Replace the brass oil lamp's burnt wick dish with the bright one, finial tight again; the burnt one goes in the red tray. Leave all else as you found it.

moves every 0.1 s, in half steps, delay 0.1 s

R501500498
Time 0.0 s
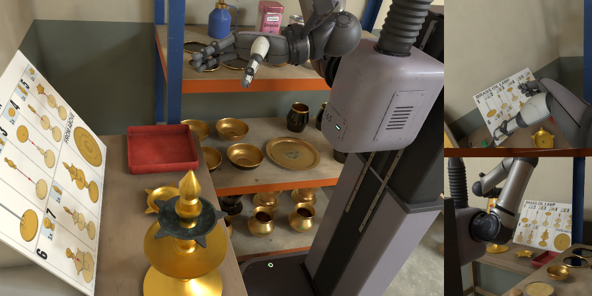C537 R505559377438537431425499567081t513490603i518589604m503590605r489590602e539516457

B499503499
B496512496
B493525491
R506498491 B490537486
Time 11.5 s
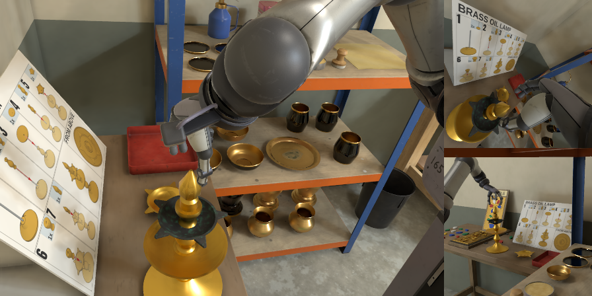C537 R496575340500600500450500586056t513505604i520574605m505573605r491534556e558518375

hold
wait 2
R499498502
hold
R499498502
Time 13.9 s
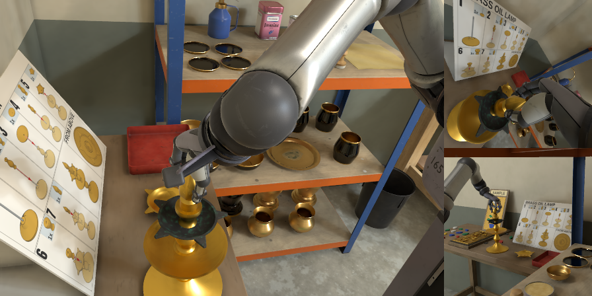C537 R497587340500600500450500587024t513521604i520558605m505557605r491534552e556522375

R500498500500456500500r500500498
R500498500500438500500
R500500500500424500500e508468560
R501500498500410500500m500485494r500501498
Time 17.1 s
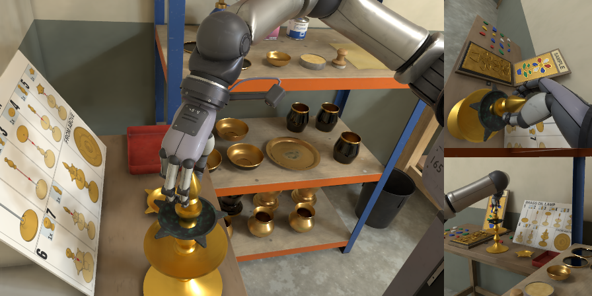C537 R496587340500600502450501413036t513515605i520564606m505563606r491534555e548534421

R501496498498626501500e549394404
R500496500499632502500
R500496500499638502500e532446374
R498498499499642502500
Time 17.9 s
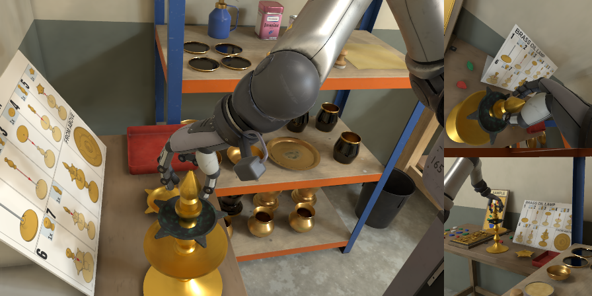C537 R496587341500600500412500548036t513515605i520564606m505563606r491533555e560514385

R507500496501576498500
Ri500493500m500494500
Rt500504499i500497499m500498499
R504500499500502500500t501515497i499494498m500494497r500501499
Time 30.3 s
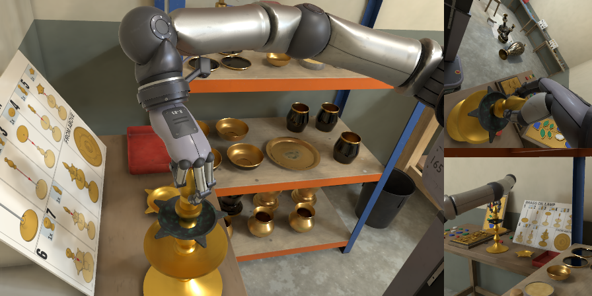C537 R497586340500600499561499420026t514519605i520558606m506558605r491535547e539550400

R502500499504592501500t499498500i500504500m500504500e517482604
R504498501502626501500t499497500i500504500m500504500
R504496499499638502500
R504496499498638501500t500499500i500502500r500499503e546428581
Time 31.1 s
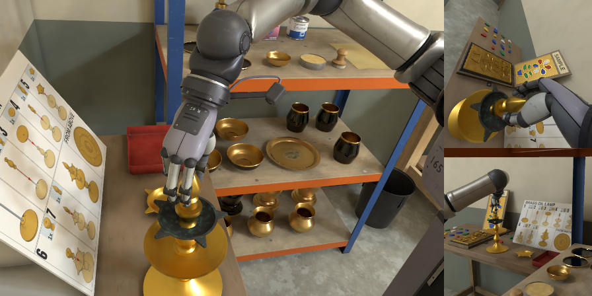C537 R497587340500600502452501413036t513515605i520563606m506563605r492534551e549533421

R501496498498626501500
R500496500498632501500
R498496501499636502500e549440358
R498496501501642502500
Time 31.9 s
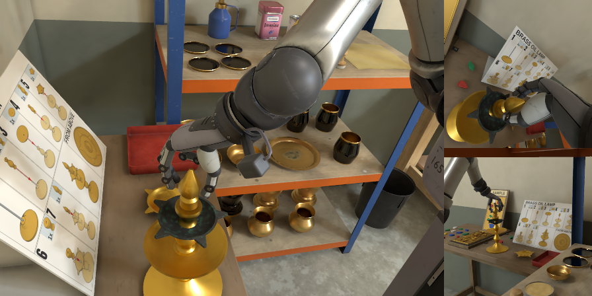C537 R496586341500600500411500546036t513515605i520563606m506563605r491534555e563511382

R507500496500580500500e472548459
Rt500507499i500493499m500495500
Rm500498499
R504500499t501510497i499495498m499496498r500500499
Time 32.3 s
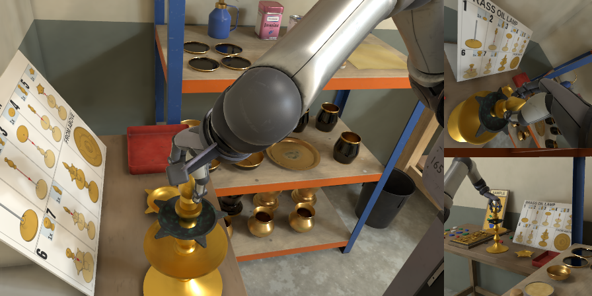C537 R496586340500600500449500586028t512519605i520558606m506560606r491534555e560519372

Rt502516496i498492498m499494497r500500497
Rt502517496i498491498m499492498
Rt502516496
R504498499500496500500r500500498
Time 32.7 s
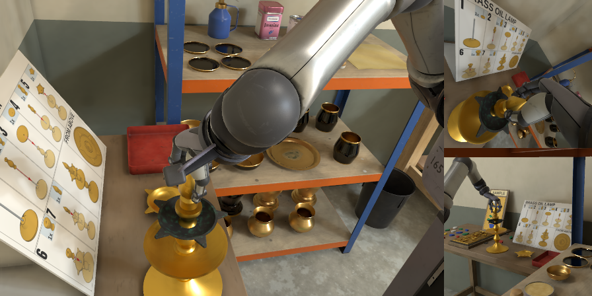C537 R497587340500600500449500586026t513521604i520558605m505560605r491534553e559519372

R504498501500460500500r500500498
R504498501500414500500r500500498e515456560
R504498501500378500500
R504498501501364498500t500516496r500501498
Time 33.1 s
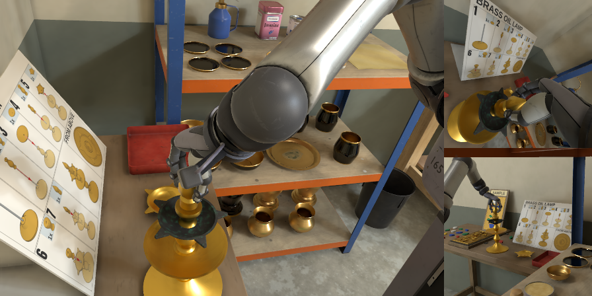C537 R497587340500600500434500575025t513521605i520558606m505559605r492534550e561516376

R502498499501358498500e499476624
R502500499500358500500
R502500499500358500500t499516496r500501498e469532645
R504500499498362499500e454568645
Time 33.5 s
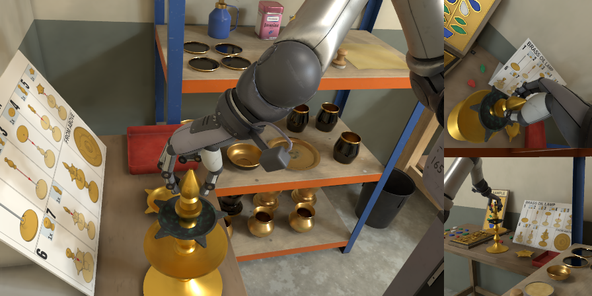C537 R497586340501600501400501504025t514521605i520558606m504559605r491535549e561511395

R502500499498368499500
R502500501498374501500e445618609
R500500500499376502500
R500500500500376500500
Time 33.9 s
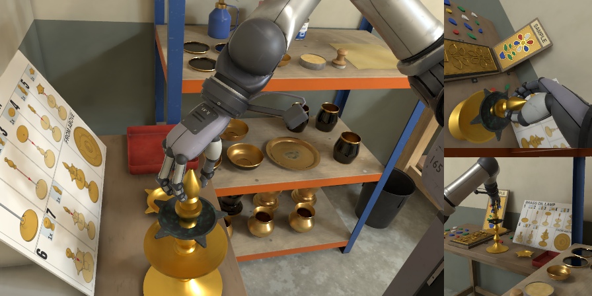C537 R497586340501600501427501432025t512521605i520558606m504559605r491535547e553524417

R500500500500372500500
R501500498499366498500
R501500498499360498500e454578419
R501500496499356498500
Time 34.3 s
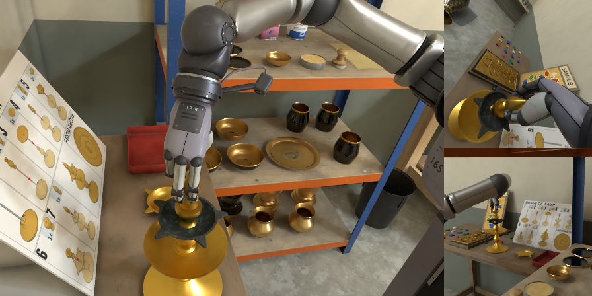C537 R497586340499600502491502400025t513520605i520558606m504559605r491535547e545542419

R503500497499368498500t499511497i499494498m501496498r500501500
R505500497499408498500t499502500i500498500m500499500r500501500
R505500497499466498500t499499500i500501500m500501500r500499500
R503500497500538500500t499498500i500503500m499503500r500499500
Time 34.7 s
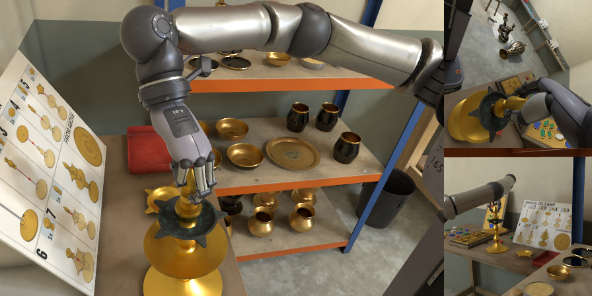C537 R497586340499600500561500421026t514520605i520558605m505559605r491536547e539550400

R502500499502594501500t500497500i500504500m500504500e515482604
R504498501502626501500t500497500i500505500m500505500
R506496500498638499500t500497500m500502500
R507496498496638501500i500502500r500499504e546428581
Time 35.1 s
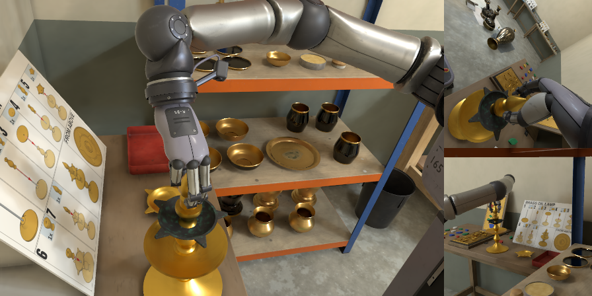C537 R496587340499600502527502404033t513516605i520562606m505563605r491535547e541547411

R505496495496634501500t500500499r500500505
R505496495496628501500i500499500m501500500r500500506
R503496497498626501500r500500505
R503498497498626499500
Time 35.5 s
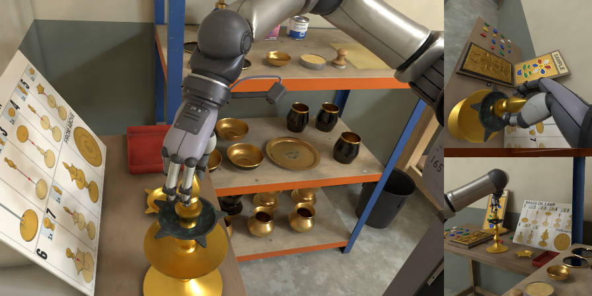C537 R497587340500600501451501413036t513515604i520564606m505563605r491535552e549533421

R502496501498628501500r500499502
R499496502498632501500
R498496501499638504500
R498496499501642502500e533478358
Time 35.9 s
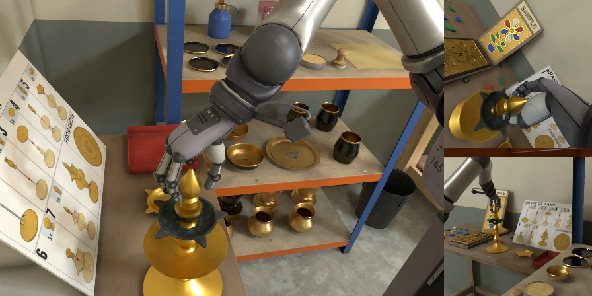C537 R497587340501600500405501468035t513515604i520563606m505563605r492534555e559512404

R499498498501644502500
R501498496501644502500
R503500497499644502500e479558395
R506500493500618500500t499504501i500494500m500495500e467564431
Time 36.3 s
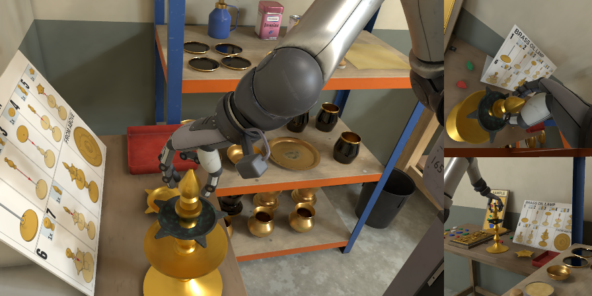C537 R496586341500600500413500549035t513515604i520563606m505563605r491534555e564511381

R507502496500576500500e470548465
Rt500504500i500494500m500495500
Rt500505500i500498500m500495500
Rt501505499i499497499m500498499
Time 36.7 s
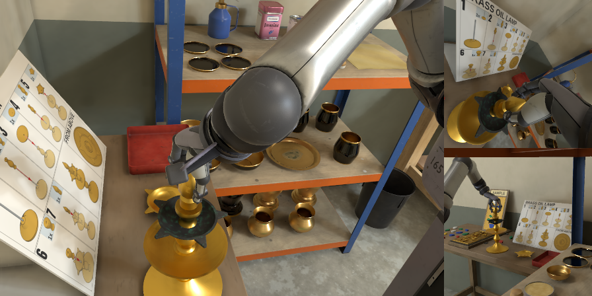C537 R497586340499600500449500586029t512518605i520558606m505560605r491534555e559519372

Rt501511497i499493498m500496498r500500498
Rt501516496i498490497m499493497
Rr500500497
R504498499501492498500
R502498499501454498500r500500498
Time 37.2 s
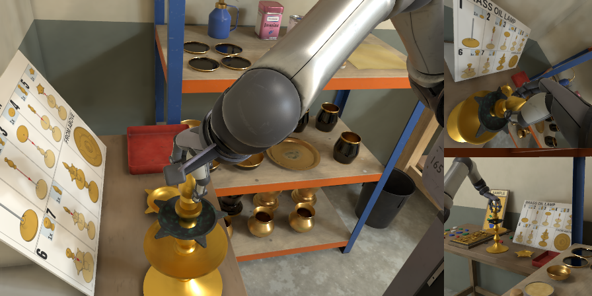C537 R497586340499600500450500587025t513520604i520558605m505559605r492534553e559519372

R502498501500410500500r500500498
R504498501500376500500r500500498e518446594
R504498501500362500500
R504498499501358498500t500515496m501494498r500501498
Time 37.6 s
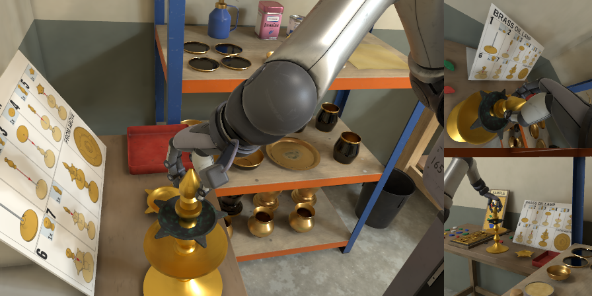C537 R497586340500600500420500560025t513520604i520558605m504558605r492534551e562513380

R504498499500356500500e483504638
R505498497498358499500
R505498497498360499500r500501498e452574646
R502498499498366499500
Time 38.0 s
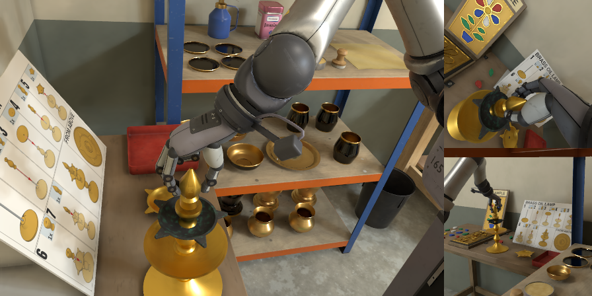C537 R497586340501600501402501482025t512521604i520558605m505559605r491535549e560512401

R502498499498374501500
R500498500498378501500
R501498498499376502500e447622533
R501498498500370500500
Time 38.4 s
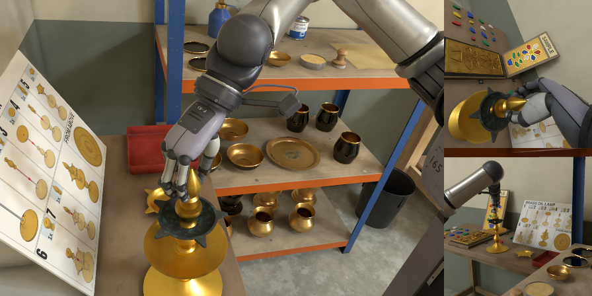C537 R497586340501600501441501419025t511520604i520558605m505559605r491535547e551529420

R501498498498364499500
R502500499498358499500
R502500499498356499500
R503498497498372499500t500509498i500495499m500496499
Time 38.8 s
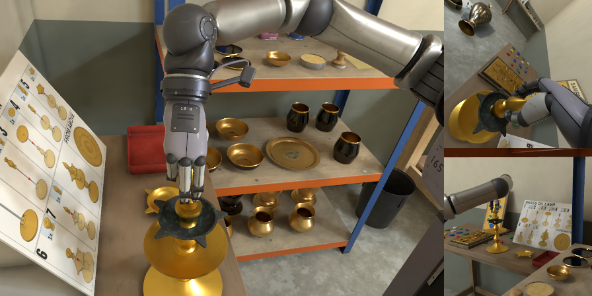C537 R497586340500600501514501401025t512520604i520557605m505558605r491535547e542546415

R503498497498414499500t500502500i500499500m500499500
R503498497500474500500t500499500i500501500m500501500e495514465
R502500499502544501500t499498500i499503500m500503500
R502500499504598501500t499497500i499504500m500505500
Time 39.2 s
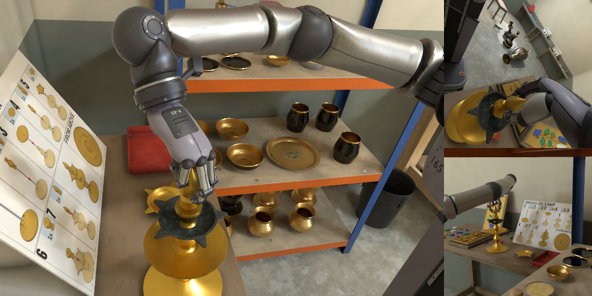C537 R497586340501600499564499423028t513518605i520558605m505558605r491535547e539550398

R504498501502628501500i500503500m500503500
R506496502499638502500i500503500r500500501
R504496499498638501500m500501500r500499504
R505498497496634501500t501500500
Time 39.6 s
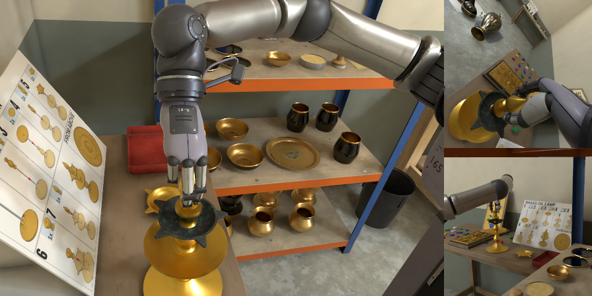C537 R497586340500600502506502400034t512515605i520562605m505562605r491535547e543545416

R505498495496628501500t500501500r500499505
R505498497498624501500r500499505e559372452
R502498499498626501500
R500496500499628502500e563390384
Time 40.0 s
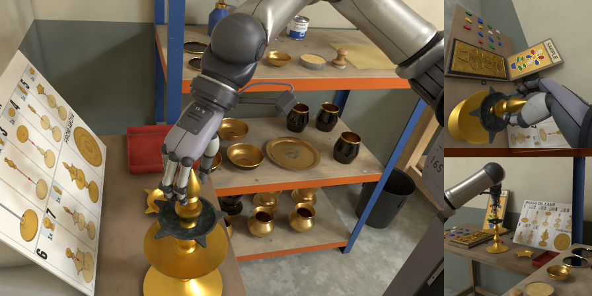C537 R497587340501600501435501424035t512515605i519563605m505563605r492534553e552526418

R498496501499632502500
R498496501499638502500
R498496499499642504500e532478360
R501496498501644504500
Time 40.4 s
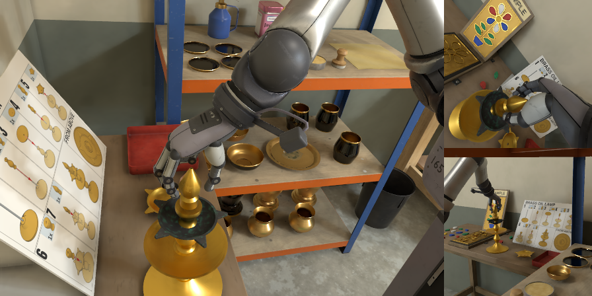C537 R497586340501600500401501489035t512516605i519563605m505563605r492534555e562510397

R501498498501644502500
R503500497500644500500t500502500i500499500e477560396
R506500493500616500500t500506500i500495500m500496500e467564433
R507502496500572500500t500501500
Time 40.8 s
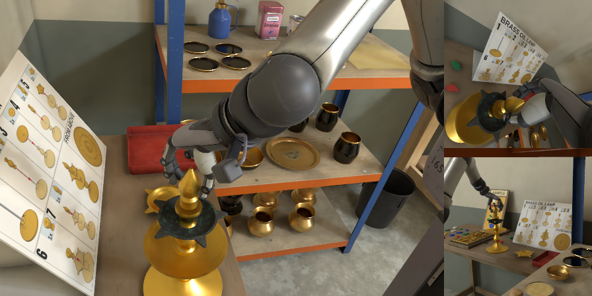C537 R496586341500600500425500567035t512516605i519563605m505563605r492534555e563513376

Ri500495500m500496500
Ri501500500
Rt501508498i500497499
Rt501515497i499494499m500496499r500500498
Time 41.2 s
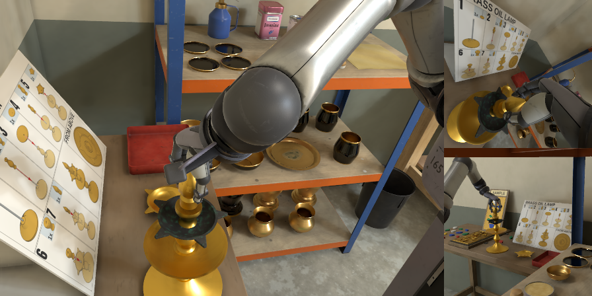C537 R497586340499600500450500586030t512517605i520559606m505559605r492534555e559519372

Rt502518496i499492498m500494498
Rt501515496i499491498m500493497r500500497
R501498498500490500500t501515496m500492497
R500498500501450498500i499490498r500500498
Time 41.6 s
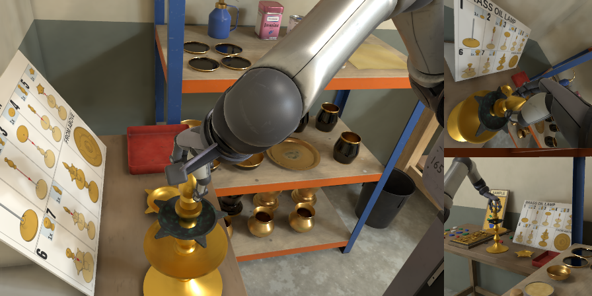C537 R497586340500600500450500586025t512521604i520559605m505559605r492534553e559519372

R500498500501406498500r500500498e515454568
R500498500500374500500t502515496i499491498r500500498
R502498499500360500500
R502498499500358500500m499494498r500501498e496482628
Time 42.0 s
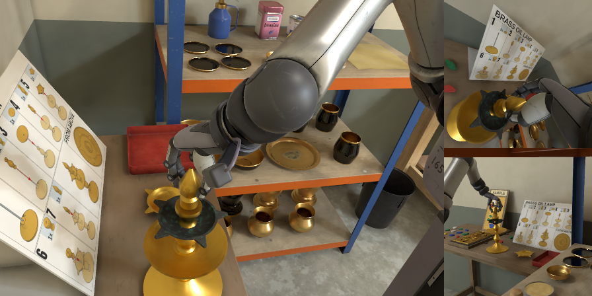C537 R497586340500600500418500558025t512521604i520558605m506559605r492534551e561513380

R503498497500358500500
R503500497498360499500
R503500497498362499500r500501498e451576642
R501500496500368500500
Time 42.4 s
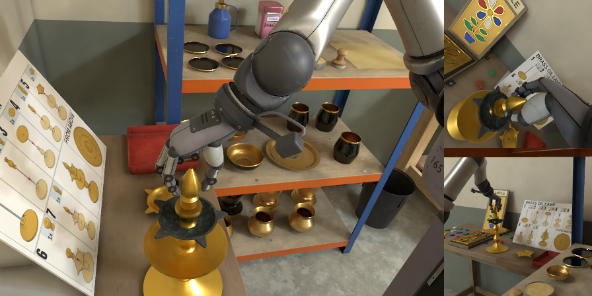C537 R497586340501600501402501479025t512521604i520559605m505559605r492535549e559513402

R501498498499374502500e443622601
R501498498499376502500
R501498498500376500500
R501498496500370500500
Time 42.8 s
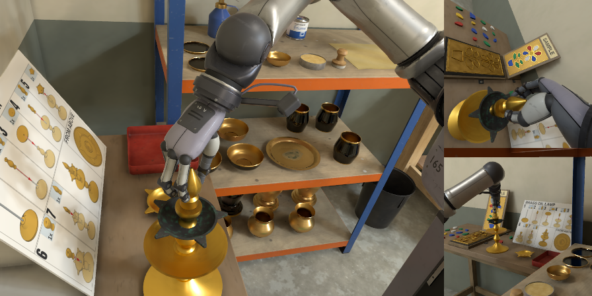C537 R497586340500600501443501418025t512521604i520558605m504559605r492535547e550531420

R501500496499364498500
R501500496499358498500e453572406
R502500494499356498500
R504498495499374498500t499509498i499495499m500497499
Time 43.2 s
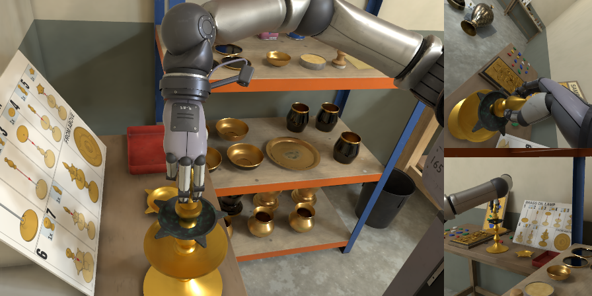C537 R496586340499600501516501401025t514521604i521559605m504558604r492535547e542546414

R505498495499418498500t499500500i500499500m500499500
R505498495501478498500t499498500i500501500m500501500
R505500497501546498500t499497500i500502500m500503500
R504500499502598501500t499497500i500504500m500504500e516482610
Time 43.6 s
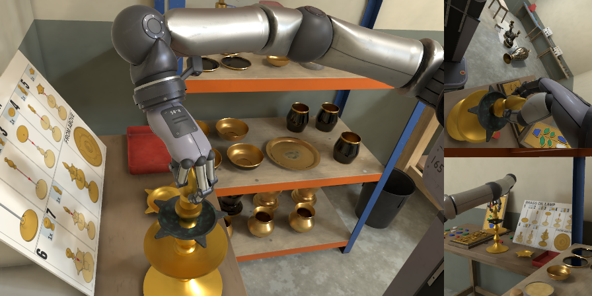C537 R496586340500600500564500423028t515519605i521559606m504558605r492535547e539550398

R504498501500628500500i500503500m500503500
R506496500498638499500r500499502
R507496498498638499500t499499500i499501500r500499504e547426577
R508496494496636501500m501501501r500499505
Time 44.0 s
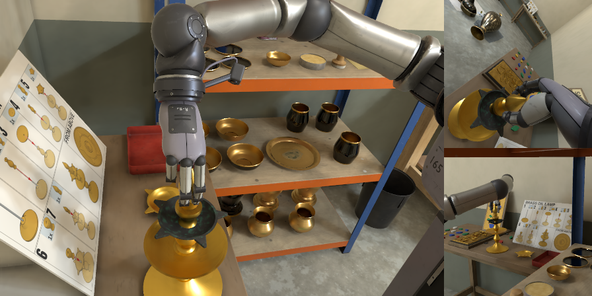C537 R496586341499600502505502400034t514516605i521563606m504562605r492535547e543545416

R506496493498630501500r500499505
R505496495498628501500r500500504
R502498499498626501500r500500503
R500498500498628501500r500500502
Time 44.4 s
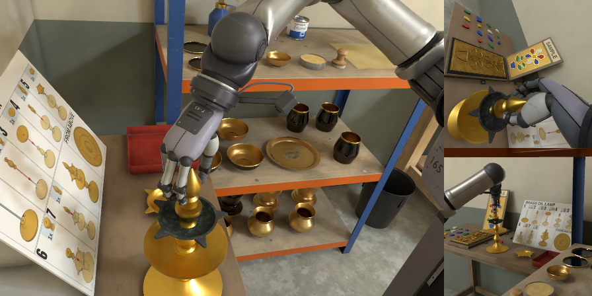C537 R497586340501600502434502425035t513516605i520563606m505563606r492534553e552526418

R498496501498634501500
R498496501499640504500e545448357
R498496499501644504500
R501498498501644504500
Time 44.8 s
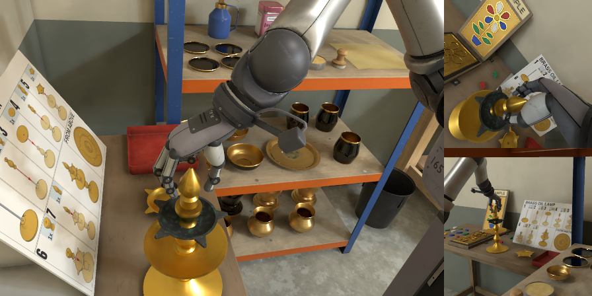C537 R497586340501600500400501491035t513516605i520563606m505563606r492534555e562510397

R501498496499644502500e496536379
R504500495500642500500t499502500i500497500m500498500e473562401
R506500493500610500500t500501500i500494500m500494500e466562435
R507502496501566498500
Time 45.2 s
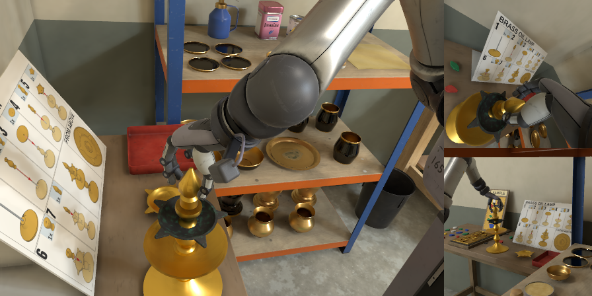C537 R496586340499600500427500568035t513515605i520563606m505563606r492534555e562514376

Ri500494500m500494500
Rt500504499i500498499m500498499
R505500497500502500500t500509499i499496499m500496498r500500499
Rt501514497i499494498m500494497r500500497
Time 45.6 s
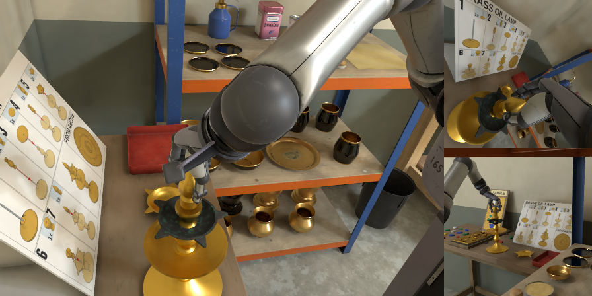C537 R496586340500600500450500586029t513517605i520558606m505558606r492534555e559519372

Rt501515497i499492498m500492497
R502498499t501515497i499490498m499490497
R502498499500486500500t501514497r500500498
R502498499500446500500r500500498
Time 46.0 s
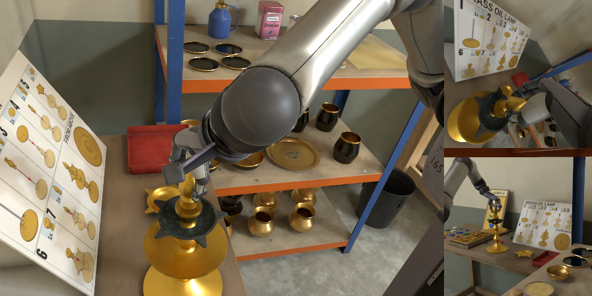C537 R497586340500600500450500586025t513520604i520558605m505559605r492534552e559520372

R502498499500404500500m500491497r500500498e516452571
R504498499500374500500
R504498499500362500500r500500498
R504498499500360500500e496484628
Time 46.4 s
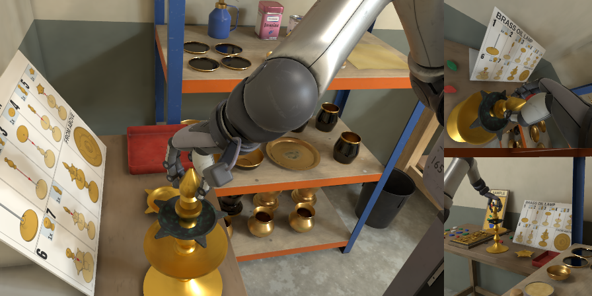C537 R496586340500600500418500557025t513520604i520557606m505558605r492534550e561513381

R504498499500358500500
R504500499500358500500t500515496r500501499
R505500497500360500500e449580642
R502500499500368500500
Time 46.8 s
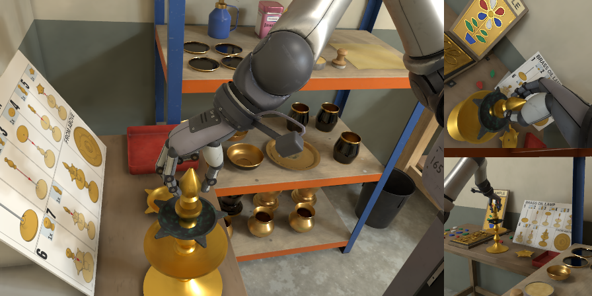C537 R497586340501600500403501477025t513520604i520557606m505558605r492534549e559513403

R502498501498374499500
R500500500498376499500r500501499
R500500500498374499500
R500500500498368499500e450608484
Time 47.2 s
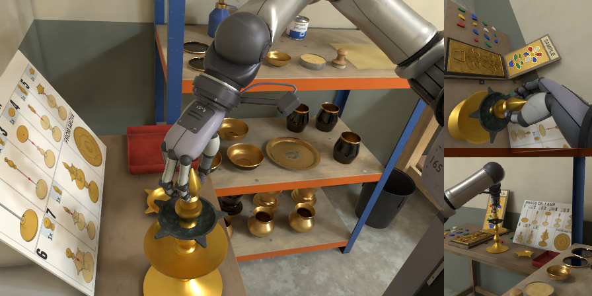C537 R497586340501600501445501417025t513520604i520556606m504558605r492535548e550531420

R501500498498364499500
R501500498498360499500
R501500498498358499500
R503500497498390499500
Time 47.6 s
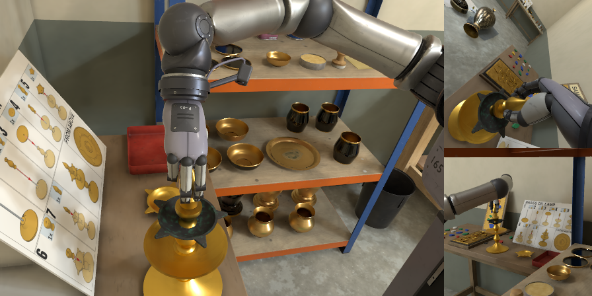C537 R497586340500600501518501402025t514519604i521556606m505557605r492536547e542546414

R505500497498434499500
Rt499515496m501493498r500501499
hold
hold
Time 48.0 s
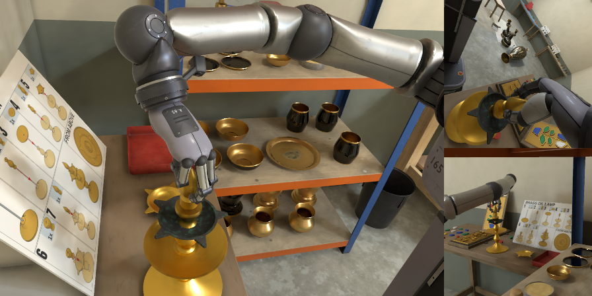C537 R497586340501600499562499422025t514519604i521556606m505557605r492536547e539550399

hold
R501498496t500518495i498491497m500492497
R501494496t500520494m499491497
R501490496
